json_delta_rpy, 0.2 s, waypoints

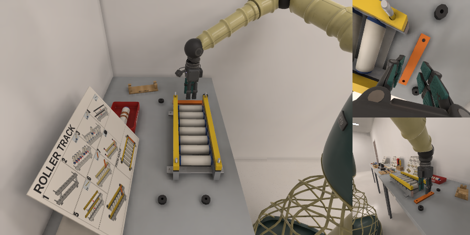R 722 -322 67, 1 1 -100, 49 -87 0, 42. Base. Camera 466 578 665, 26 -73 -63, -93 -36 2

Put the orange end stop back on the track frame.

{"arm": {"position": {"x": 2.3, "y": -3.0, "z": -17.6}, "rotation": {"roll": -0.6, "pitch": 0.3, "yaw": -7.6}}}
